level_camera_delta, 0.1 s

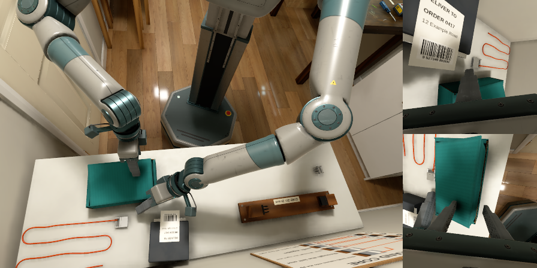R -115 684 187, 3 97 -23, -12 23 97, 68. L -91 736 43, -63 71 -33, -63 -71 -33, 0. Base. Camera 782, 14 90 40, 99 -15 0

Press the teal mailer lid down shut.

R500502501500500500499 L501499500 B500500500
